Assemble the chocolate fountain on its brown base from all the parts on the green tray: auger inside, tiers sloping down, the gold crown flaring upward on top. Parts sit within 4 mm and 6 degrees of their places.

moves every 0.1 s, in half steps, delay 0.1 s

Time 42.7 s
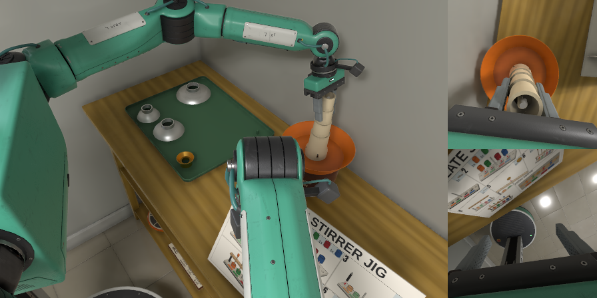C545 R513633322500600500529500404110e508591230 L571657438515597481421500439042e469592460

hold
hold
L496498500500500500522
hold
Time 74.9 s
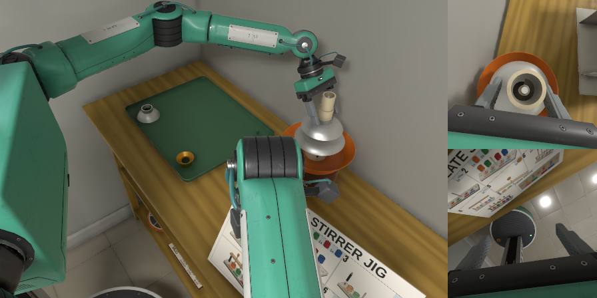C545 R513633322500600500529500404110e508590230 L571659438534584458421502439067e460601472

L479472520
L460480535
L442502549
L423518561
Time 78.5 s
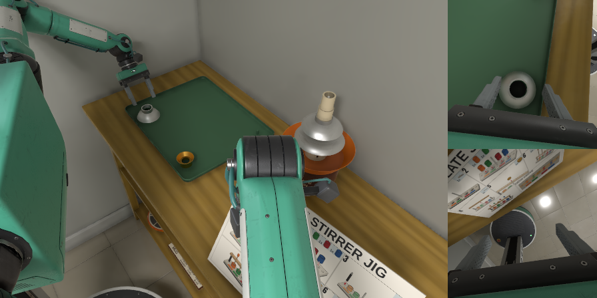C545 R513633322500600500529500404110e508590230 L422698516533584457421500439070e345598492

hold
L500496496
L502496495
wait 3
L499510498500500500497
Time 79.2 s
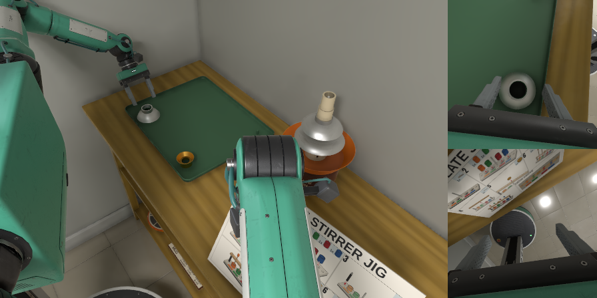C545 R513633322500600500529500404110e508590230 L423698515533584457421500439070e345598492

L500524500500500500492
L501536502
L501540502502500499497
L500534500
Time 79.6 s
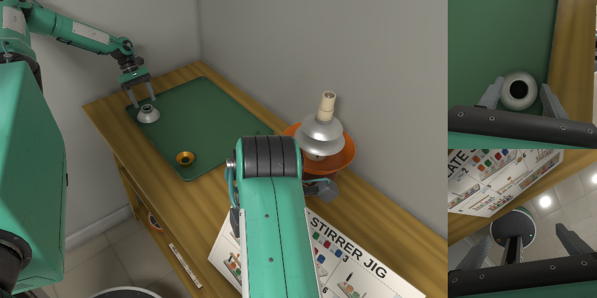C545 R513633322500600500529500404110e508590230 L423704516533584456421500439059e349600494

L499524498
L498512496
hold
hold
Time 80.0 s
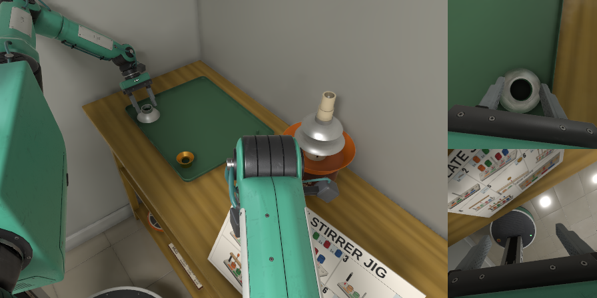C545 R513633322500600500529500404110e508590230 L423709516533584457421500439059e351600495

L499498498500500500478
hold
hold
hold
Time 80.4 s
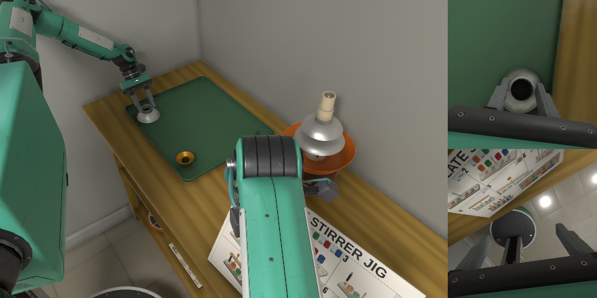C545 R513633322500600500529500404110e508590230 L423709516533584457421500439044e352600495

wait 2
L499476498500500500490
L501458497
L517452489
L535456477
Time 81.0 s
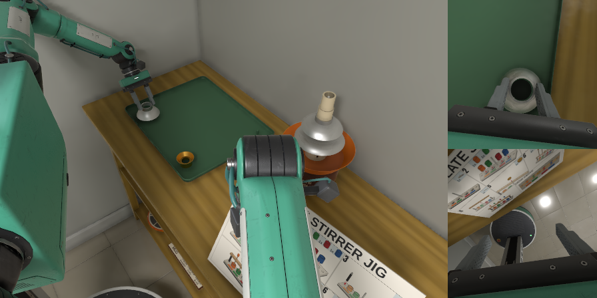C545 R513633322500600500529500404110e508590230 L424703515533584457421500439044e348599494

L561452466
L577446457
L587442450
L588440449
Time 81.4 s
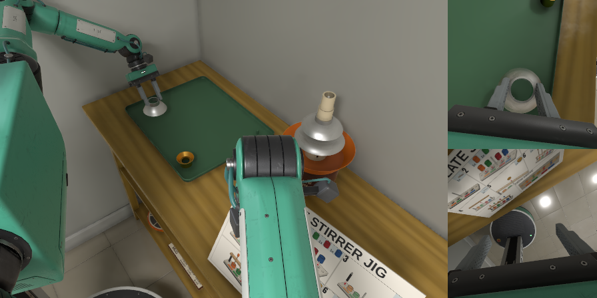C545 R513633322500600500529500404110e508590230 L437694509533584457421500439044e350599494

L588440449
L591438450502498499500
L589440451
L589438451
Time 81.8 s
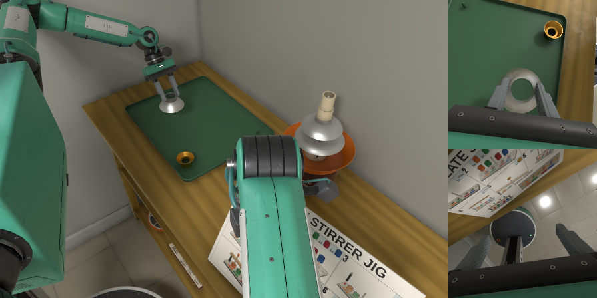C545 R513633322500600500529500404110e508590230 L456682499533584458421500439044e356600497

L588438449
L588440449
L589440451
L589438451
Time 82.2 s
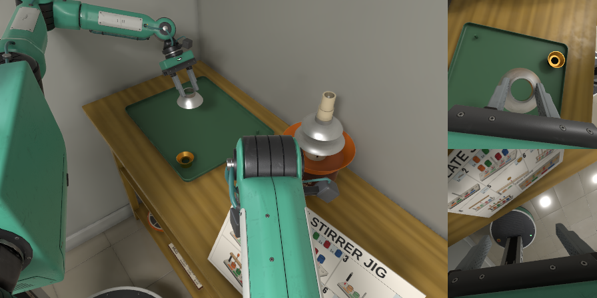C545 R513633322500600500529500404110e508590230 L475670489533584458421500439044e368602500

L589440451
Re501502502 L588440449e584496510
L590438448
L588438449501500497500
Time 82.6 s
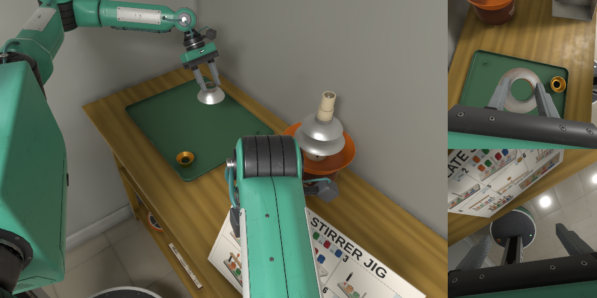C545 R513633322500600500529500404110e508590230 L496656478533584458421500439044e385602502

L587440450
L588440449
L588440449
L588440449e597476483
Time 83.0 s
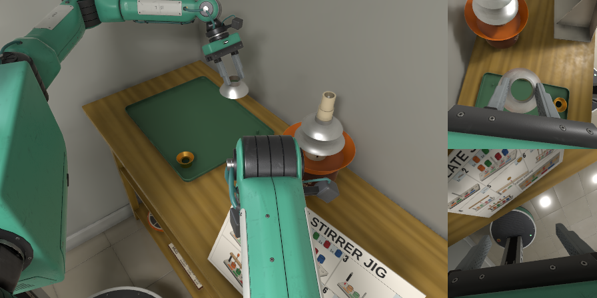C545 R513633322500600500529500404110e508590230 L515644468534584458421501439044e404600501

L588438449
L587438450
L588440449
L588440449
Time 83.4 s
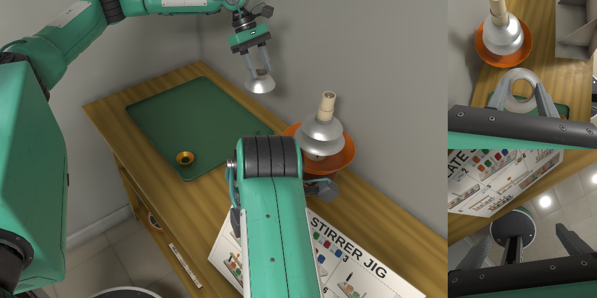C545 R513633322500600500529500404110e508590230 L531634459533584458421501439044e424595495

L587440450
L585440451
L587440450
L587444450
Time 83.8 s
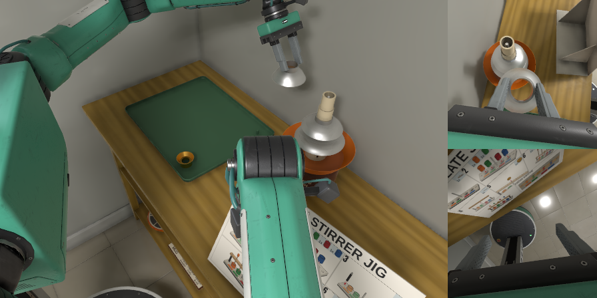C545 R513633322500600500529500404110e508590230 L553620448533584458421501439044e443589485

L585458451
L579480456
L559522466
L538554478
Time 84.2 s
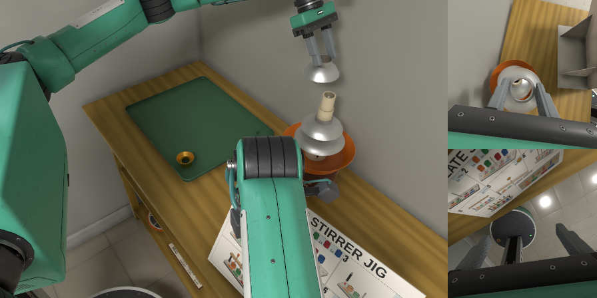C545 R513633322500600500529500404110e508590230 L569617439533584458421501439044e459587472

L518566491
L504552500e506522494
L496530502
L496508500
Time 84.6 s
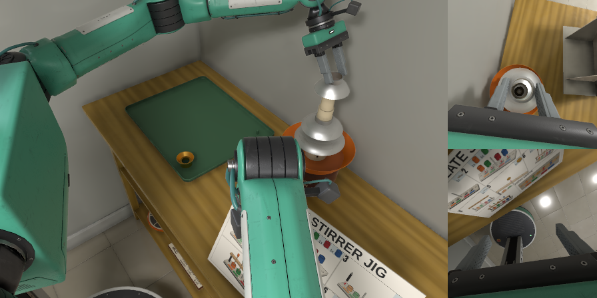C545 R513633322500600500529500404110e508590230 L572628438534584458421501439044e460591471

hold
hold
hold
hold
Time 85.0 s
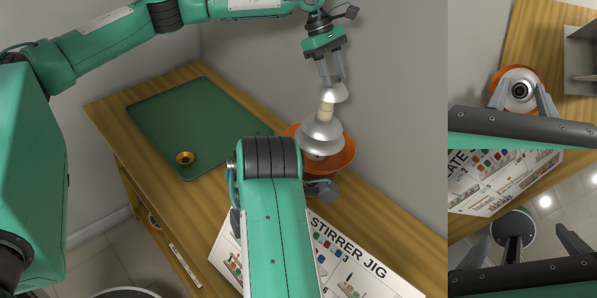C545 R513633322500600500529500404110e508590230 L572628437534584458421501439044e460591471

L495498503
L495498503
hold
hold
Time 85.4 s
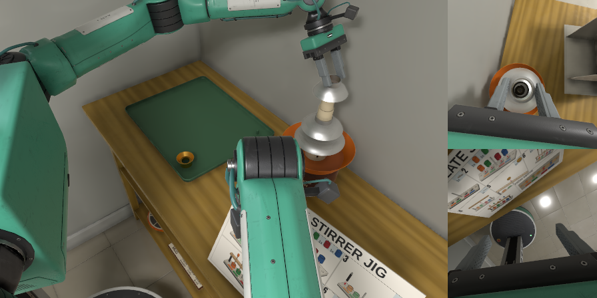C545 R513633322500600500529500404110e508590230 L572628438534584458421501439044e460591471

L497500499
L496504497
L494506497
L495508498
L496510500
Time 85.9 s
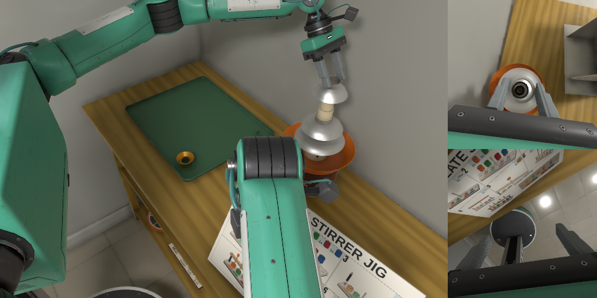C545 R513633322500600500529500404110e508590230 L571630438534584458421501439044e460592471

L497510499
L497510499
L497508499
L497508499
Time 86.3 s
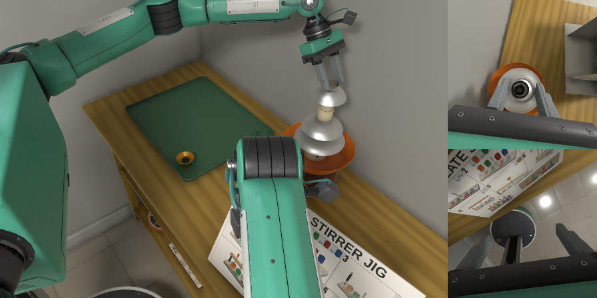C545 R513633322500600500529500404110e508590230 L571632438534584458421501439044e460593472

L497508499
L497510499
L497510499
L497510499
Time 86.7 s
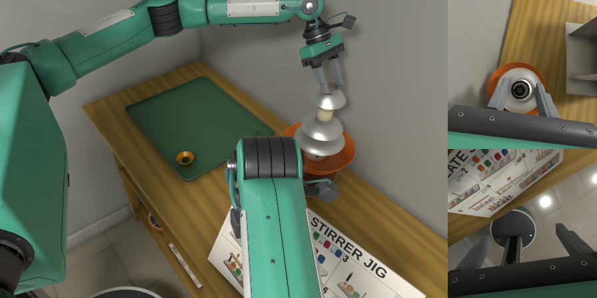C545 R513633322500600500529500404110e508590230 L571635438534584458421501439044e460594472

L496510500
L496510500
L497508499
L497508499
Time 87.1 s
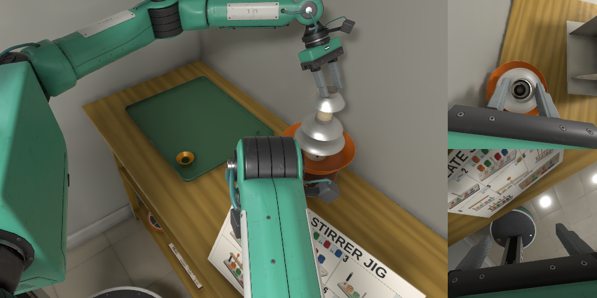C545 R513633322500600500529500404110e508590230 L571637438534584458421501439044e460596472

L497508499
L497510499
L497510499
L496510497
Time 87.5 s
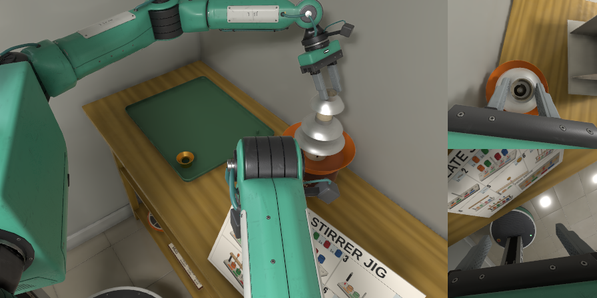C545 R513633322500600500529500404110e508590230 L571639438534584458421501439044e460597472

L496508497
L496508500
L496510500
L497510499
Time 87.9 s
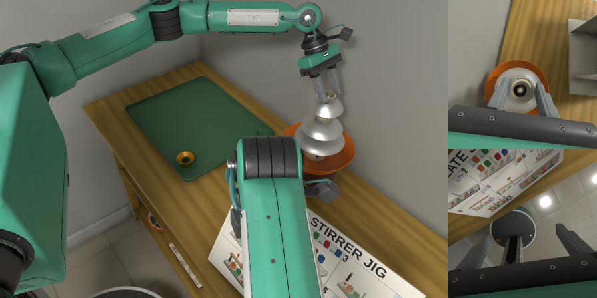C545 R513633322500600500529500404110e508590230 L571642438534584458421501439044e460598472

L497510499
L497508499
L497508499
L497508499
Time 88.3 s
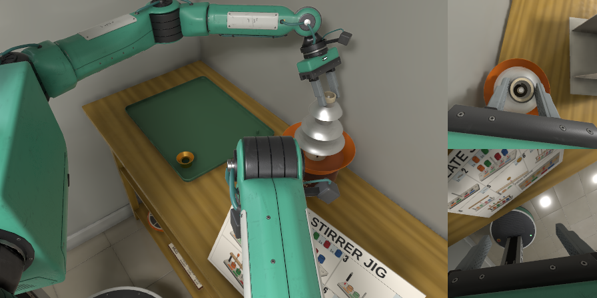C545 R513633322500600500529500404110e508590230 L571644438534584458421501439044e460599472

L497510499
L497510499
L497510499
L497508499
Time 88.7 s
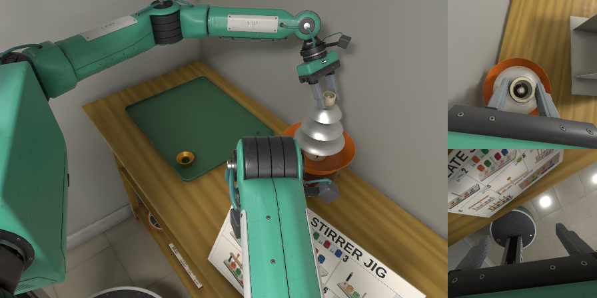C545 R513633322500600500529500404110e508590230 L571647438534584458421501439044e460600472

L497508499
L497510499
L497498499
hold
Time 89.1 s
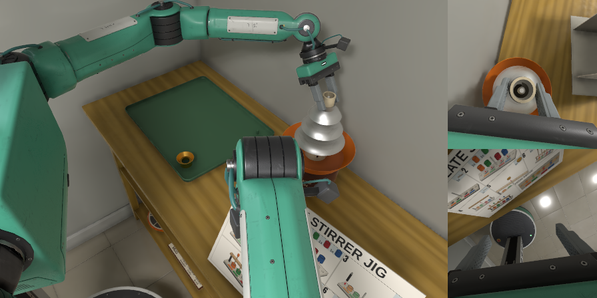C545 R513633322500600500529500404110e508590230 L571647437534584457421501439044e460601472

hold
hold
hold
hold
L496498500500500500517
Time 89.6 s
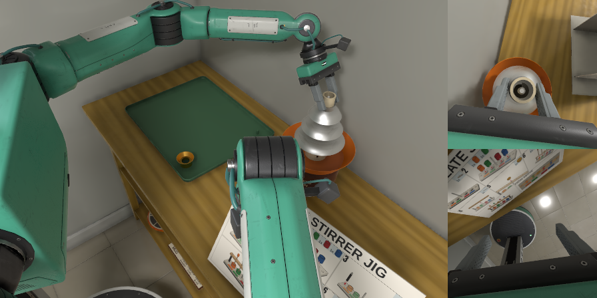C545 R513633322500600500529500404110e508590230 L571647437534584458421501439044e460601472

hold
hold
hold
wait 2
L490480507
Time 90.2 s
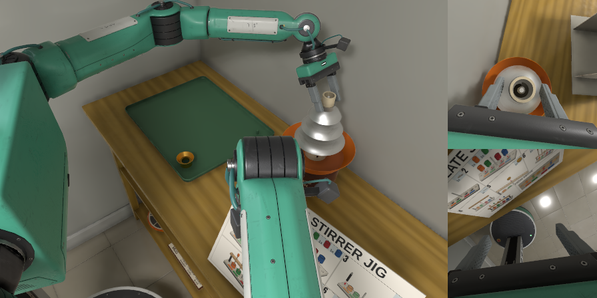C545 R513633322500600500529500404110e508590230 L571647438534584458421501439061e460601472

L478460518
L459438533
L443434542
L422448541
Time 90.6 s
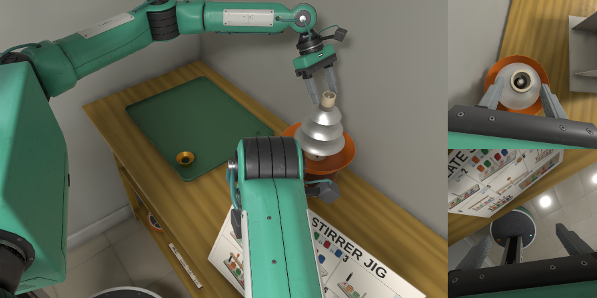C545 R513633322500600500529500404110e508590230 L566639442534584458421501439061e453596479

L408480535500500500504
L403518522
L402546511500500500503
L404562503
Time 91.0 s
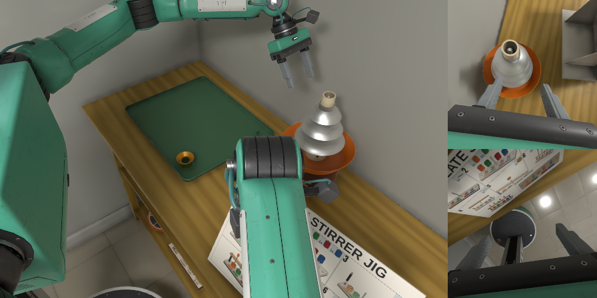C545 R513633322500600500529500404110e508590230 L548637448534584458421502439068e435598491

L408566501e421522535
L410568500e429520528
L409570498498502501505e425524526
L409570498e432524520
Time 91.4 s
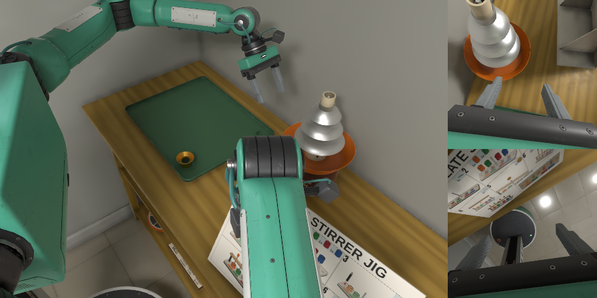C545 R513633322500600500529500404110e508590230 L529651449534584458421502439073e418602498

L410570500e428520518
L410568500e431516514
L410570500501500502505
L409570498
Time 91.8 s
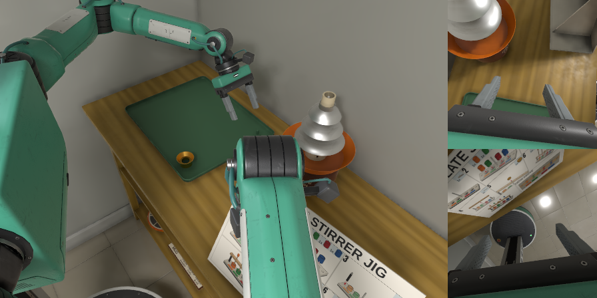C545 R513633322500600500529500404110e508590230 L508668449534584458421501439078e402606501

L409568498
L410568500
L411568499498500501505
L411570499
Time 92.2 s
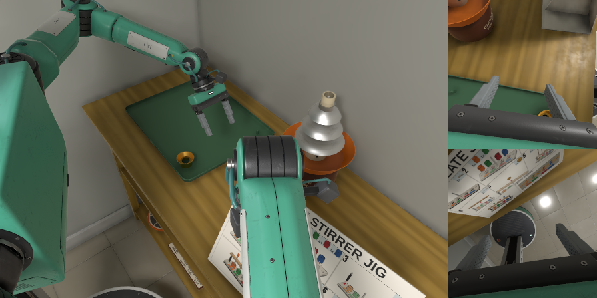C545 R513633322500600500529500404110e508590230 L491680449534584458421501439083e387608502

L409570498
L411566499
L416562499500502500504
L432550500
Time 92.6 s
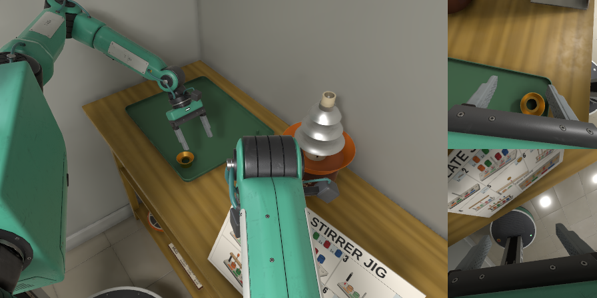C545 R513633322500600500529500404110e508590230 L473695449534584457421500439087e375608501

L453536500
L474518498
hold
hold
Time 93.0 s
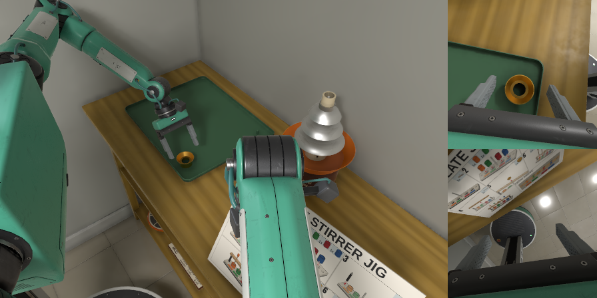C545 R513633322500600500529500404110e508590230 L465701449533584457421500439087e372607500

L499498498
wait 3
L500498496
hold
hold
L499498498
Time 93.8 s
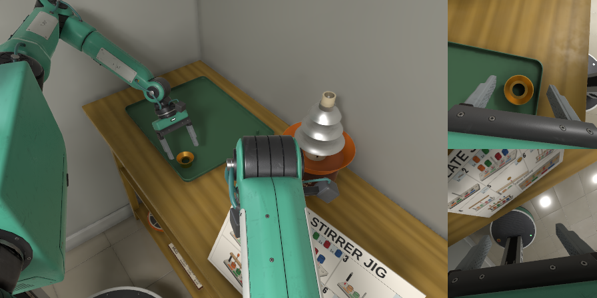C545 R513633322500600500529500404110e508590230 L465701449533584457421500439087e372607500

hold
L499504498500500500496
L500516500
L501528502500500500494
L501536502
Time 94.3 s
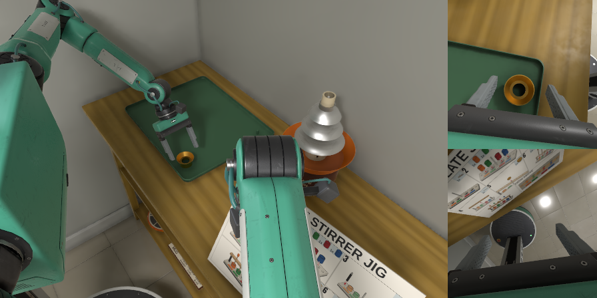C545 R513633322500600500529500404110e508590230 L465706450533584457421500439077e374608501

L500534500502500499497
L499528498
L498518496
L497506499
